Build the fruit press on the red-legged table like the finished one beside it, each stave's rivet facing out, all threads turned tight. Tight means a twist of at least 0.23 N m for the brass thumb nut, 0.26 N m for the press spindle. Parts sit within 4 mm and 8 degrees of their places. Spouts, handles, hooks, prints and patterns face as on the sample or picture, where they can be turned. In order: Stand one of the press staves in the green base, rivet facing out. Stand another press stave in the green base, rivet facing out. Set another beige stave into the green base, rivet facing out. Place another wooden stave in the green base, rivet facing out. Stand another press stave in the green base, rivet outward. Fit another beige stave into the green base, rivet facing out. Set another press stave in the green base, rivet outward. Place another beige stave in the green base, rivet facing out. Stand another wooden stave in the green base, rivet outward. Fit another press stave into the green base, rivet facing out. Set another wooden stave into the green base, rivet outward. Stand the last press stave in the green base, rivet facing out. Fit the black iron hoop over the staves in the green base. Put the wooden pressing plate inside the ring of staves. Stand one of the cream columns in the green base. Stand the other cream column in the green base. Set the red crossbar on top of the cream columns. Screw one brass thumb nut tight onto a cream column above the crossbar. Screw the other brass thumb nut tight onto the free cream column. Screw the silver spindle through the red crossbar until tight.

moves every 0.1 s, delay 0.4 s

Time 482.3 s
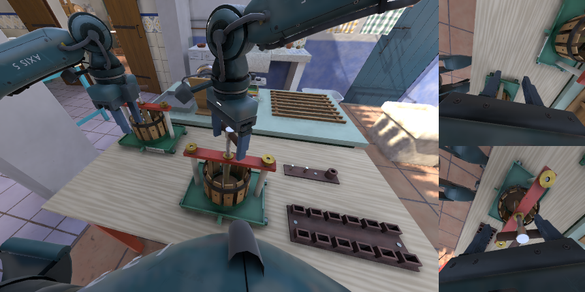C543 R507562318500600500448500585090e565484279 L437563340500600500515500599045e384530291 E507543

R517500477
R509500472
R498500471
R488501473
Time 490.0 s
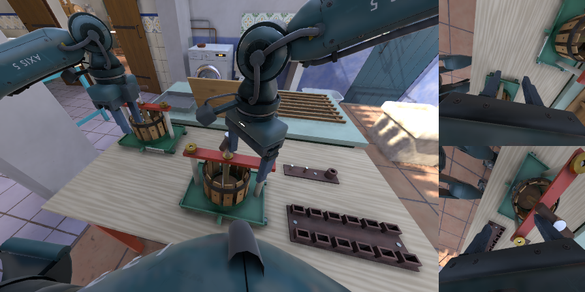C543 R515565305499600501450499586090e574480272 L437563340500600500515500599045e384530291 E507543

hold
hold
hold
hold
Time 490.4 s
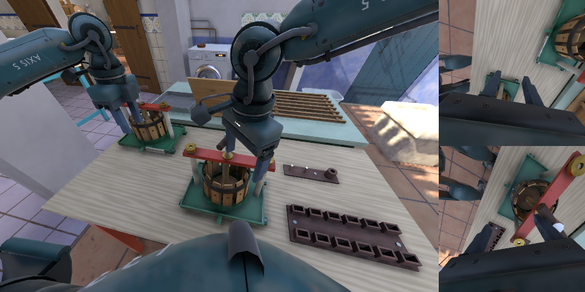C543 R513565305500600501451499587090e572479273 L437563340500600500515500599045e384530291 E507543

hold
R498501500499498499500
R496501500499497499500
R495501500
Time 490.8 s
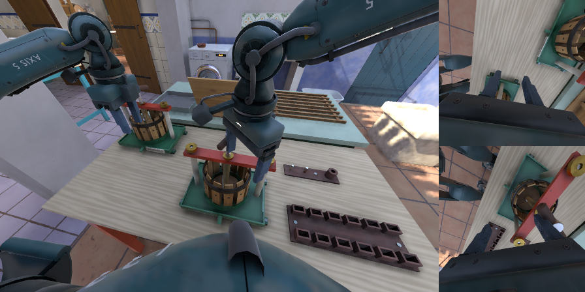C543 R514565305499600501451499587090e573479272 L437563340500600500515500599045e384530291 E507543

R495501500499498500500
hold
hold
hold
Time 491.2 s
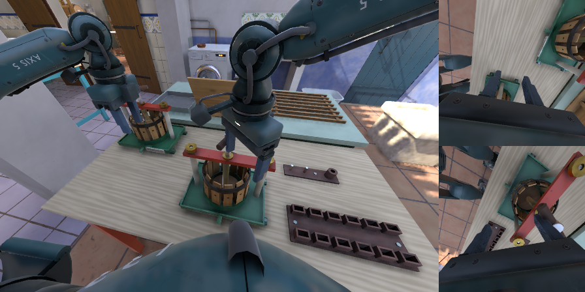C543 R514565305500600501449500586090e572480273 L437563340500600500515500599045e384530291 E507543

R493502500
R492502500
R492502500
hold
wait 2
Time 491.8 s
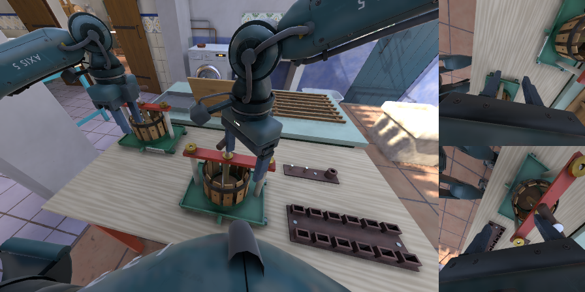C543 R514565305501600500450500586090e572480273 L437563340500600500515500599045e384530291 E507543

hold
R492502501
R491502501
hold
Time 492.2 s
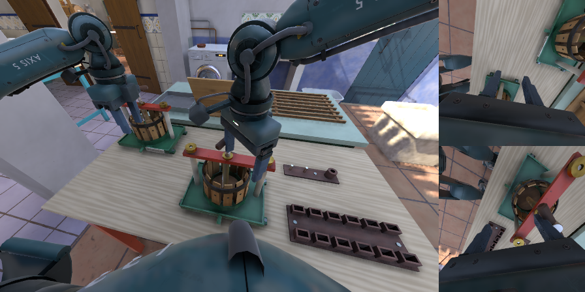C543 R513565306501600500450500587090e571480273 L437563340500600500515500599045e384530291 E507543

hold
hold
hold
hold
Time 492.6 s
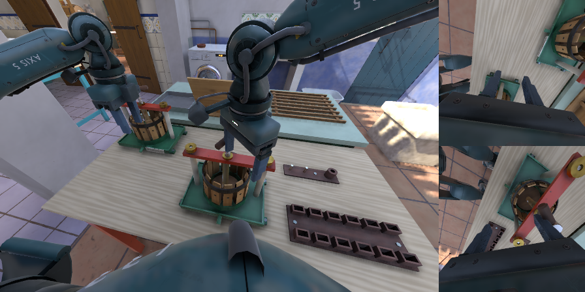C543 R513565306501600500450500587090e571480273 L437563340500600500515500599045e384530291 E507543

R501501498
R508499496
R509488497
R505476499
R504473500500498500500
R507478501500496500500
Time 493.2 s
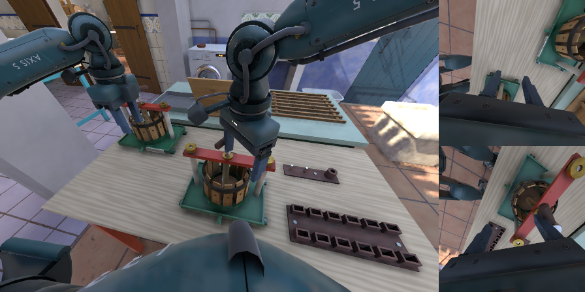C543 R513565305500600500450500586090e572480273 L437563340500600500515500599045e384530291 E507543

R516485501500491500500
R524491502500486500500
R527495502500483500500
R527497502499482500500
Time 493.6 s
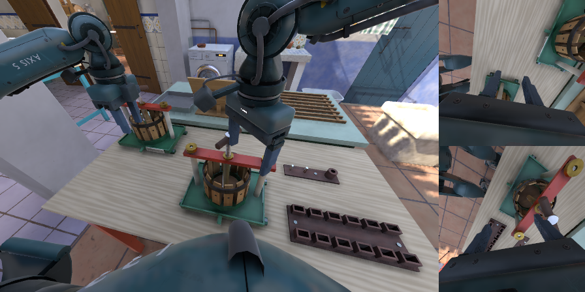C543 R516557304500600500447500585090e576478269 L437563340500600500515500599045e384530291 E507543

R526498502499481500500
R525498502500481500500
R524498501500481500500
R523498501500481499500
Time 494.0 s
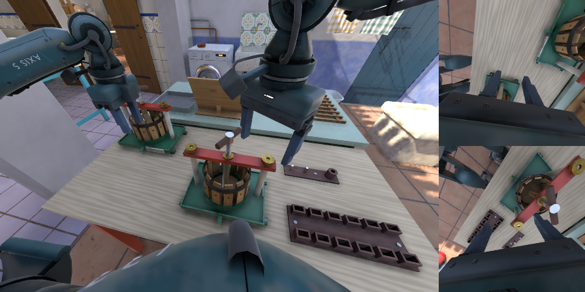C543 R524552305500600500433500574090e586480267 L437563340500600500515500599045e384530291 E507543

R523498502500481499500
R524498502500481500500
R525499501500481500500e519511491
R525499501500482500500e518510490
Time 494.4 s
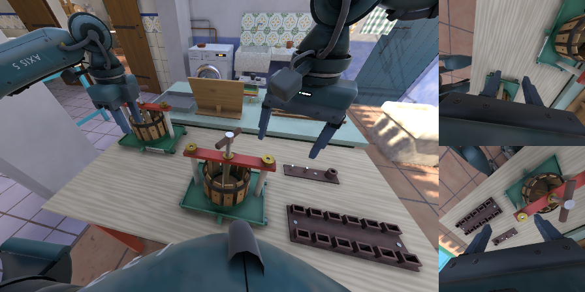C543 R535551305500600500415500552090e596486265 L437563340500600500515500599045e384530291 E507543

R524498502500484500500
R523498502499486500500
R519498502499489500500
R514499501500492500500
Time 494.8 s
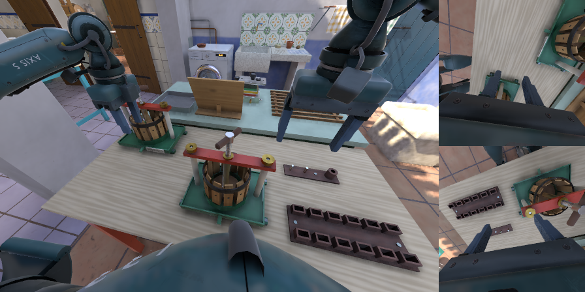C543 R545551306500600500404500526090e605491262 L437563340500600500515500599045e384530291 E507543

R510499500500495499500
R506500500500497499500
R503500501
R502500500
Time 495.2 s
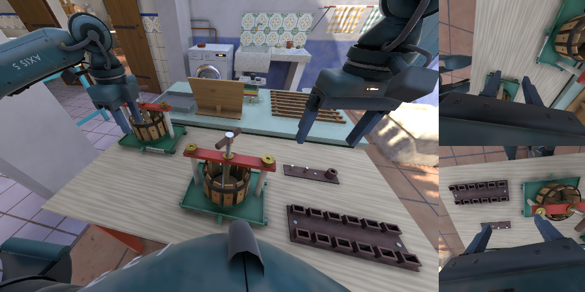C543 R555550306500600499400500506090e611496259 L437564340500600500515500599045e384530291 E507543

hold
hold
hold
hold
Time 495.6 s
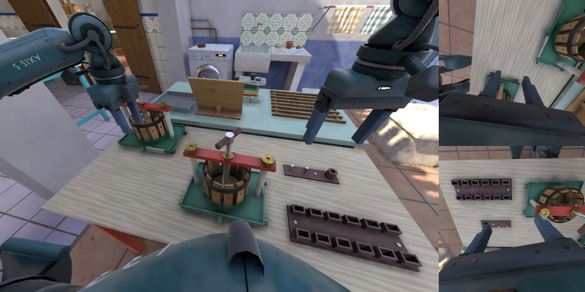C543 R558550307501600500400501500090e613497258 L437564340500600500515500599045e384530291 E507543

hold
hold
hold
hold
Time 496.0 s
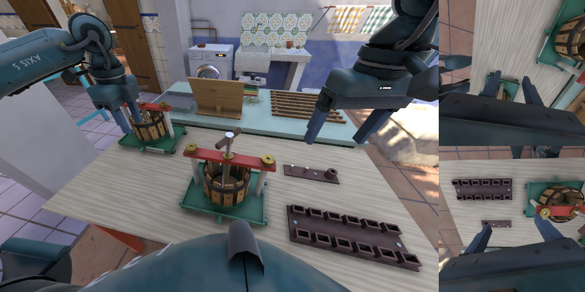C543 R558550307501600500400501500090e613497258 L437564340500600500515500599045e384530291 E507543

hold
hold
hold
hold
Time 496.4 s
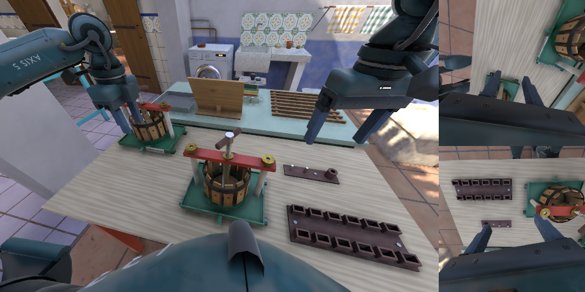C543 R558550307501600500400501500090e613497258 L437564340500600500515500599045e384530291 E507543

done
